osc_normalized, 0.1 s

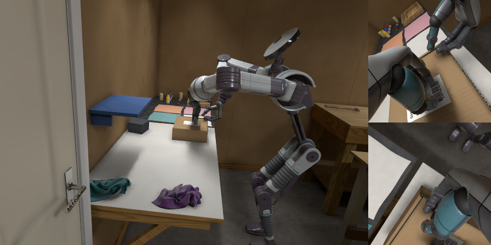R 538 -141 943, 85 0 -53, -53 0 -85, 7, tips 20 29 153, 30 63 153, 7 51 147. L 612 -36 944, 1 0 -100, 0 100 0, 30, tips 21 -33 153, 30 -84 154, 6 -83 154. Base. Camera 603 1715 1509, 5 -95 -32, -99 -7 7

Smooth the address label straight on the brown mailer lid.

[0.000, -0.001, -0.006, 0.000, 0.000, 0.000, 0.84, 0.000, 0.000, 0.000, 0.000, 0.000, 0.000, 0.000, 0.000, 0.000, -0.029, 0.001, -0.006, 0.000, 0.000, 0.000, 0.48, 0.000, 0.000, 0.000, 0.000, 0.000, 0.000, 0.000, 0.000, 0.000, 0.000, 0.000, 0.000]
